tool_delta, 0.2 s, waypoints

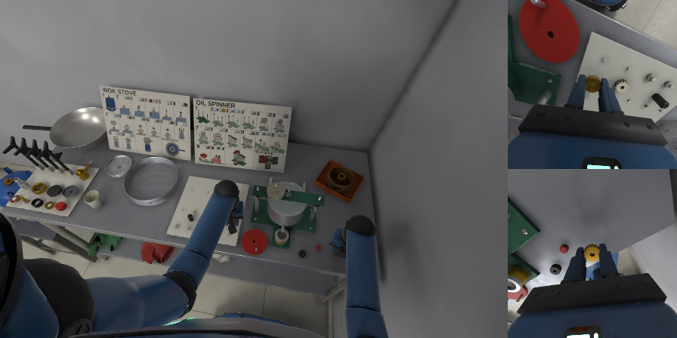R 302 895 278, 0 100 0, 85 0 -53, 27. L -84 892 395, 0 100 0, -100 0 0, 27. Base. Camera 951, 0 81 58, 100 0 0

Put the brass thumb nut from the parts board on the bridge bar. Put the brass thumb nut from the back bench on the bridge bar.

R508479454500499502474 L498498466500500460473 B500500500
